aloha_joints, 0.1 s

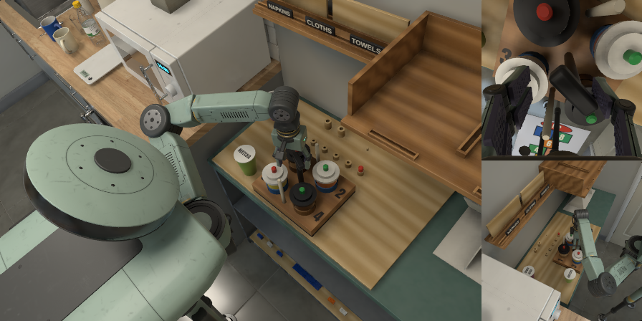R joints -74 109 66 125 61 98 99, 571 37 185, 1 0 -100, 41 -91 0, 70. Torso joints 600. Base. Camera 153 -484 1128, 27 55 -79, 72 -66 -21
[-1.294, 1.896, 1.156, 2.180, 1.072, 1.703, 1.728, 0.58, 0.600, 0.000, 0.000, 0.000]

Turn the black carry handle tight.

[-1.353, 1.881, 1.106, 2.257, 1.038, 1.707, 1.702, 0.58, 0.600, 0.000, 0.000, 0.000]
